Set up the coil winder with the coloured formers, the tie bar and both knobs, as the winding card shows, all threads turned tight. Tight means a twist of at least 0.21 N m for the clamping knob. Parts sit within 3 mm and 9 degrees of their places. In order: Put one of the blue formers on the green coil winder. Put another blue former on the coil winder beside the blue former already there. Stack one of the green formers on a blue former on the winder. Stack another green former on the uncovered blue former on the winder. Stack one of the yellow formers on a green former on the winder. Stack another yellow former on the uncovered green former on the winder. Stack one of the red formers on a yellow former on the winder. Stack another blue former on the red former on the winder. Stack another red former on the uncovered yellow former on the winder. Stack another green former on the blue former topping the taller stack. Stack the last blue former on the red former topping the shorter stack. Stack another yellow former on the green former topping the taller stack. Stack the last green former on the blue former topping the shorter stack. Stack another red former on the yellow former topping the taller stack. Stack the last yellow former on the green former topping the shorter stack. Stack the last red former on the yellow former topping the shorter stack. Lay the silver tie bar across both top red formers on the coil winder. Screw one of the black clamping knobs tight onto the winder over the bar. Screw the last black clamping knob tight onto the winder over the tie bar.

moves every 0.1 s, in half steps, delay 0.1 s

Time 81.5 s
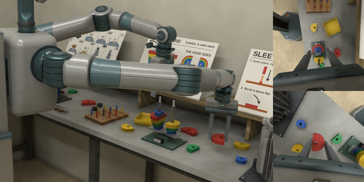C517 R594661621500600500401500515053e543579553 L529624654494600505557499582066e462549696

R445428517500414500500 L394498637496466495500e406472651
R446428516499414502500 L390506639496466495500e400484647
R446430516499414502500 L390508639498466496500e391488637
R447428514499414502500 L390508639498466496500e385492629
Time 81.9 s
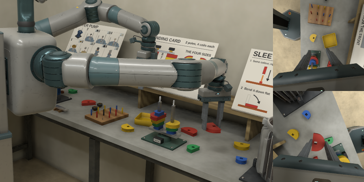C517 R586650624500600500405500470053e543574550 L513623675497600502542499591066e448542719

R446428516500412500500 L389508641498466496500e379494620
R446428516500412500500 L389508641498466496500e371500613
R445428517500412500500 L388508640498466496500e368504604
R445428517500412500500 L390510639499466494500e363510596
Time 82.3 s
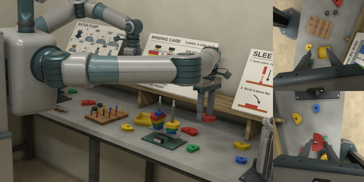C517 R578640626500600500429501430053e542570548 L497625697499600500525500597066e429540739

R446428516499412502500 L390510639499466494500e359514587
R446428516500412500500 L390508639500466496500e356516578
R446432516499412502500 L390508639500466496500e355522568
R445436517500412500500 L390508639500466496500e353526559
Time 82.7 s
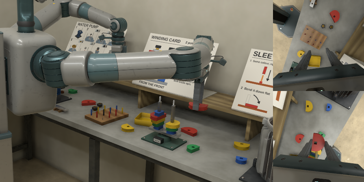C517 R570629629500600500468500405053e542565548 L481626719503600500507500600066e406541753

R446442516500412500500 L392508640500466496500e352528549
R445452517500412500500 L392508640500466496500e353532541
R444466515500410500500 L392508640501468494500e356536531
R446478516500412500500 L390510639501468494500e360540524
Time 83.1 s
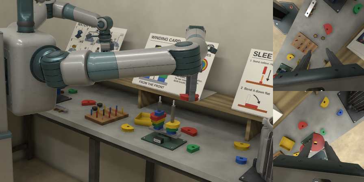C517 R562621631500600500515500401053e541562548 L464628741505600500489500599066e382545762

R449488513500418500500 L390508639503466495500e367544517
R455496512500426500500 L390508639503466495500e374544509
R460502511499434502500 L391508637502466497500e383544503
R466508509499444502500 L393508639503466495500e389542497
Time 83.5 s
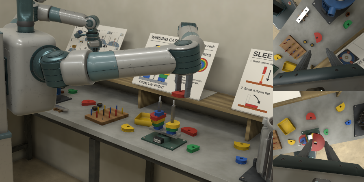C517 R554619634500600500556500417053e541561549 L448629762509600502471500596066e360552765

R471512508500454500500 L393508639503466495500e398542493
R478516505500464500500 L392508640505466496500e408540490
R482518503500474500500 L391508637505466496500e420536488
R488516500500482500500 L391510637505466496500
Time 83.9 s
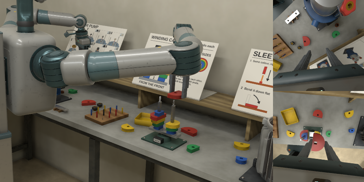C517 R550621635500600500575500433053e542562550 L432631784511599505455501589066e342558765

L394512637505466496500
L404534622505470496500
L424574596504476498500
L449610563503484499500
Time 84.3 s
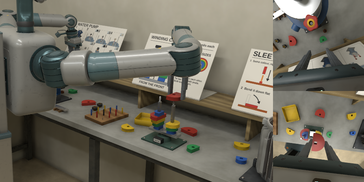C517 R549623635500600500578500438053e542563551 L416634805512599508440501580066e331564762

L472632534
L489628514
L496614502
L499590497503500499500
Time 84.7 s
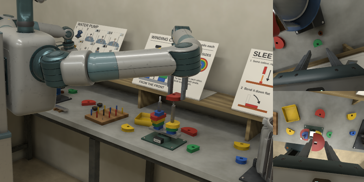C517 R549623635500600500578500438053e542563551 L411654811512599509436500577066e330571763

L498566496
L498542496
hold
L499508497
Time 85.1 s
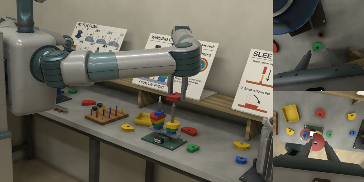C517 R549623635500600500578500438053e542563551 L411664811512599510436500577066e331574764

hold
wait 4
R500500496 L500496496
R501500494 L503496495
hold
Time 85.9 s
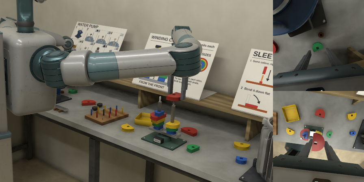C517 R549623635500600500578500438053e542563551 L411665811512599510436500577066e331574764

R500500496
hold
hold
hold
R501506498 L501522498
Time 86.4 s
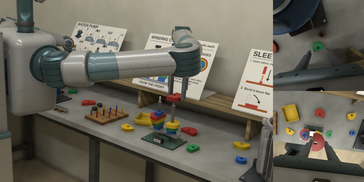C517 R549623635500600500578500438053e542563550 L411665811512599510436500577066e332574764

R503514499500498500500 L503544499
R503526499 L503558499
R500534500e502510504 L501554498
R498538499 L499536497
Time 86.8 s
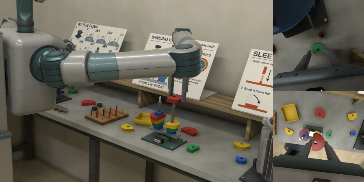C517 R550626635500600500579500438053e542564550 L412672811512599510436500577066e333575764

R498542496 L499518497500500500460
R498546496 L499504497501500498460
R499552497 L499500497500500500460
R501564498 L499498497500500500490
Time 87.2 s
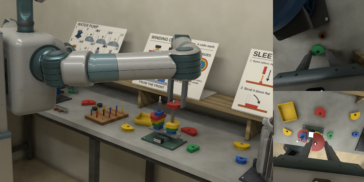C517 R549633635500600500579500439053e542566550 L412675811512599510436500577057e335576765

R501576498 L499498497500500500490
R499582497 L499498497500500500490
R499576497
R499558497
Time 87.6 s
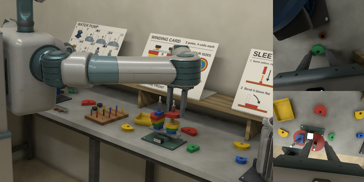C517 R549644635500600500579500439053e543572550 L412675811512599510436500577057e335577765

R499540497
R499520497
hold
hold
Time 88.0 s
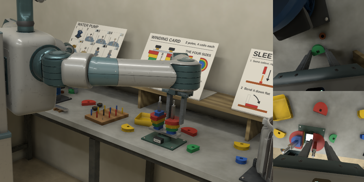C517 R549651635500600500579500439053e543576551 L412675811512599510436500577057e335577765

hold
R499500497500500500512
hold
hold
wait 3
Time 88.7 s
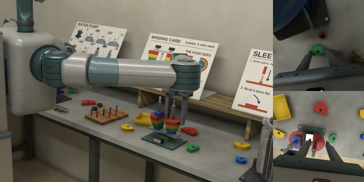C517 R549651635500600500579500439065e543576550 L412675811512599510436500577057e335577765

R499494497 L499496497
R499480497 L497486493
R499460497 L494474491
R499438497e498466499 L493454489
R499420497 L493438489
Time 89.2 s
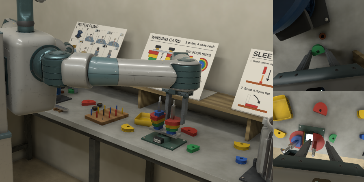C517 R550649635500600500579500439065e543575550 L412674810512599510436500577057e334576764

R499404497 L494426491
R502392497500502500500 L497418493
R506382494500504500500 L499396497
R514382490500508500500 L501376494
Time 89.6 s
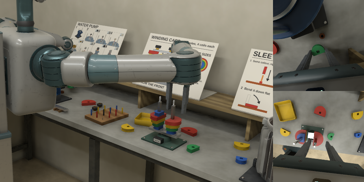C517 R550636635500600500579500438065e542569550 L411664809512599510436500577057e330575763

R536408475500522500500 L514362478500506500500
R563442459500536500500e493476481 L530364455500512500500
R585480447500550500500e494492472 L557394423500522500500e523466505
R599508439500554500483 L581428392500530500500e539466510
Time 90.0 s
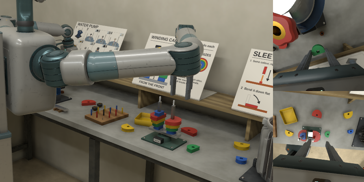C517 R554620633500600500573500432065e541562549 L412645807513599510437500578057e328571762

R602526438500556500500 L596458371499536502500e553466514
R602538438500556500500 L602474361499540502500e565470517
R601544440501558498500 L604480358498540499500e577468517
R598548441499556497500 L606482356498542499500e584466517
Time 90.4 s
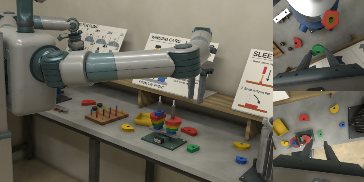C517 R569623624499600500550501413048e541563544 L426636790513599508452499588057e334566764

R598550441499556497500 L606482356498540499500e597464515
R598550441499556497500 L606482356498542499500e608460512
R598550441501556498500 L606482356498540499500
R598552441501556498500 L606482356498542499500
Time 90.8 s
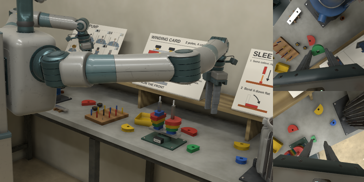C517 R585630615499600500522500402048e541567542 L442633768515599505472499596057e347561766

R598552441499556497500 L604482358498540499500
R598552441498556499500 L604482358498540499500e636464493
R597554442498556499500 L604482358498540499500e643466485
R590556445498552499500 L604482358498540499500e649466477
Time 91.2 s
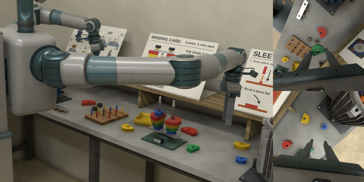C517 R600639606499600500492500400048e542571544 L459631747515599502493500600057e366555766

R571568457499542497500 L604482358498542499500e651472469
R549578469499528497500 L604482358498542499500e652474460
R528582482499516497500 L604482358498540499500e650476452
R515580491501510498500 L604482358501540498500
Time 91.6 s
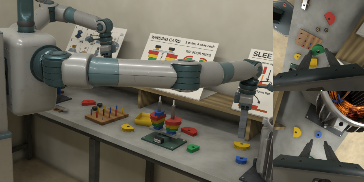C517 R613649599499600500468500405048e543576550 L475628725515599498515500599057e389550762

R505570496 L603482359499540497500
R501558498 L603482359499540497500
R497546501 L603482359498540499500e641498420
R497532501 L603482359498540499500e638498409
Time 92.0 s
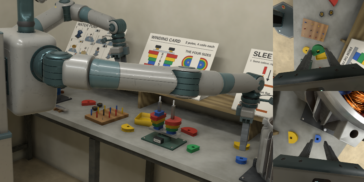C517 R615661598499600500464500407048e543582552 L492626703514599495536500593057e412547753

R497520501 L602482358498540499500e634502402
L602482358499540497500e629506394
L602482358499540497500e624510386
L602482361499540497500
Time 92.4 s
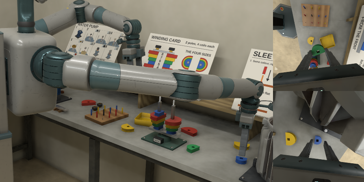C517 R615666598500600500463500407048e543585553 L508624681512599491555501584057e432546739

L596484367499538497500
L590486377499536497500
L574492395499530497500
L563498414499524497500e562520407
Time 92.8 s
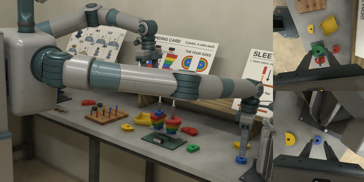C517 R615666598500600500464500407048e543585553 L524621661510599489571501570057e450549721

L543506437501518498500
L529510457501512498500
L515508476
hold
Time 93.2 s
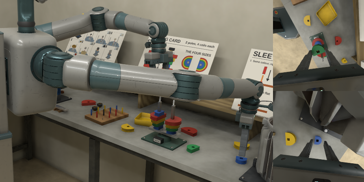C517 R615666598500600500464500407048e543585553 L533622649509599488579500561057e458551708

L501500498498502499500
hold
hold
hold
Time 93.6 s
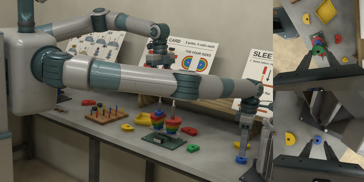C517 R615666598500600500464500407048e543585553 L534623648509599488580500560057e459552707

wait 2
R494496501 L494498501
R493494503 L493498503
L493498503
hold
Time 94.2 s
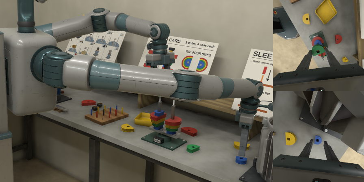C517 R615666598500600500464500407048e543585553 L534623648509599487580500560057e459552707

R494496501
hold
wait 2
R497522501 L496506500
R497546501 L497514498500502500500
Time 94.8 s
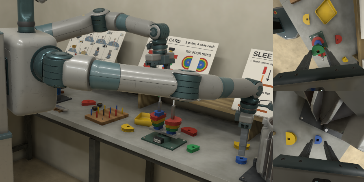C517 R615666598500600500463500407048e543584552 L534623648509599487580500560057e458552707

R497560501 L497526498
R497556501 L497534498
R497536501 L496538500
R496518500498500499460 L496542500
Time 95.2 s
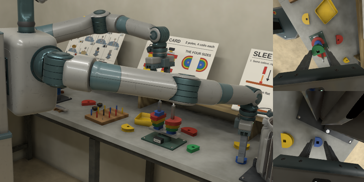C517 R615674598499600500464500407048e543588554 L534627647509599487580500559057e459554707

R496504500499500497460 L497544501
R496498500498500499465 L497548501
L496554500e509532496
R497498501500500500500 L497556501
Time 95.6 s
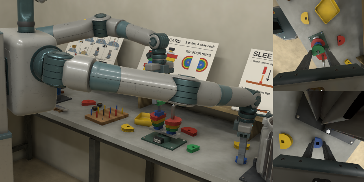C517 R615676598500600500464500407035e543590554 L534634647509599487580500559057e460559708

L497548501
L496536500
hold
L497508501
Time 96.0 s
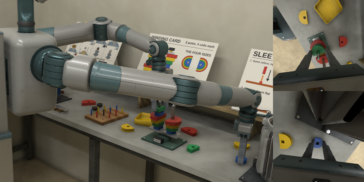C517 R615676598500600500464500407035e543590555 L534642647509599487580500559057e461563708

hold
R496498500
hold
hold
L497498501500500500512
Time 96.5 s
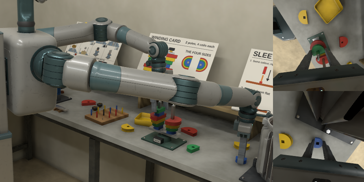C517 R615676598500600500464500407035e543590555 L534642647509599487580500559057e461563708

hold
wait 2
R497494501 L496496500
R496476500 L496480500
R496450500 L497462501
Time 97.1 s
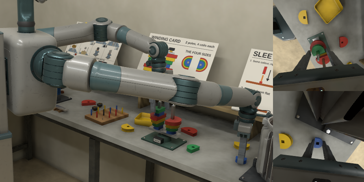C517 R615676598500600500464500407035e543590554 L534642647509599487580500559069e461563708

R496412500 L493438503502500501500
R494382501 L486426508503502502500e494458494
R484362507500494500500 L472436515507502504500
R466356517500484500500 L456460525512502507500
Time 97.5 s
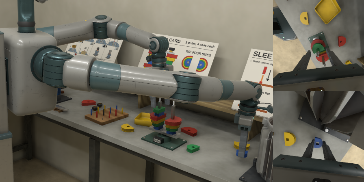C517 R615666598500600500464500407035e543585552 L533635648508599488581500559069e460559708

R436372536499468502500 L440502536517504511500
R406394550499450502500e492446467 L425538545519504514491
R383416564499438502500 L416564552523504516500
R372428569499432502500 L414576552524504517500e496516514
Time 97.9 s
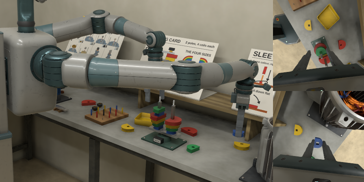C517 R608646603501600500476500403035e542575547 L526633652504600495582500558069e458555710

R368432573499430502500 L412580554524504517500e498516511
R368434573501430503500 L414580552524506517500e500516507
R366434572501430503500 L417578550523506516500
R365436574501430503500 L421574548522504514500
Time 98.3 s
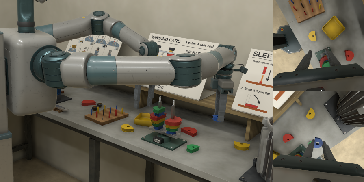C517 R589635613501600500512500401035e541569542 L513645661495600508583500556060e457556713

R365436574501428503500 L432570542520504513500
R367438575499428502500 L437564537519502512500
R374444570499432502500 L451556531515502509500
R382452566499438502500e503472544 L459548524512502507500
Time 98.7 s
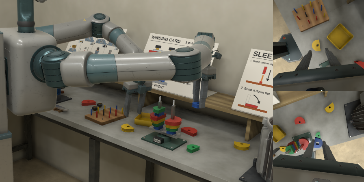C517 R569625624501600500548500412035e541565544 L502657667488597519584500554060e457560714

R397474556501446503500 L471538517
R415492546502456501500 L479530511505502503500
R437510534502468501500 L487518506e505510496
R459518521500478500500 Le503502495
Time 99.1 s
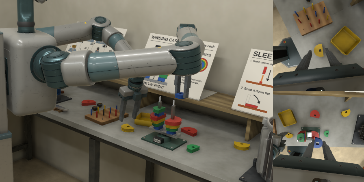C517 R552620634500600500572500431035e541561550 L497663671485596524585500553060e458563714

R477514511
R487508506
hold
hold
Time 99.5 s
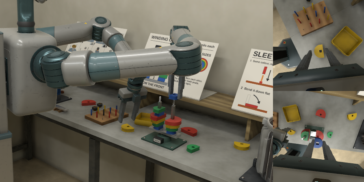C517 R548623636500600500579500438035e542562552 L496665671485596525585500553060e458563713

R497498501
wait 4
R500498500
hold
hold
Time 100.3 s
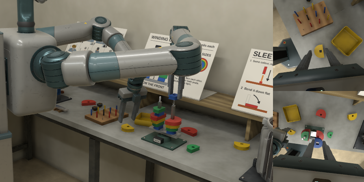C517 R548623637500600500579500438035e542562552 L496665671485596525585500553060e458563713

R497498501
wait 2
R496506502 L497522501
R496514502500498500500 L498546499
R496526502 L498560499
